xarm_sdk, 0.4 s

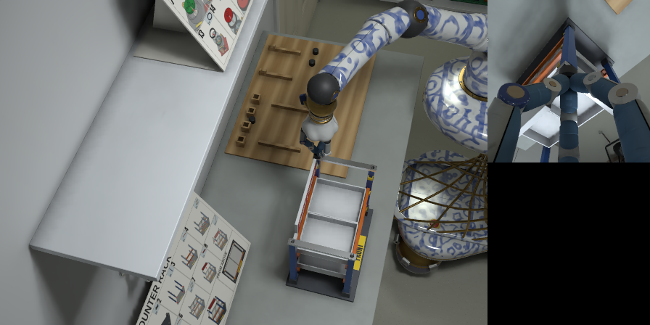R 480 423 294, 2 0 -100, -98 -19 -2, 2, tips 0 -8 146, 8 5 147, -8 5 146. Base. Camera 307 1340 1684, 21 -50 -84, -96 -28 -8
arm.set_servo_cartesian([479.9, 422.5, 293.9, -178.8, 0.1, -78.9])
arm.set_gripper_position(12)
arm.move_thumb(0.0, -7.6, 146.3)
arm.move_index(8.2, 4.8, 146.5)
arm.move_middle(-8.5, 5.0, 146.5)
base.move(0.0, 0.0, 0.0)

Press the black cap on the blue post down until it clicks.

arm.set_servo_cartesian([481.7, 424.0, 292.6, -179.2, -0.3, -78.9])
arm.set_gripper_position(0)
arm.move_thumb(0.0, -1.4, 143.7)
arm.move_index(-0.3, -0.7, 142.4)
arm.move_middle(0.0, -0.3, 142.0)
base.move(0.0, 0.2, 0.0)
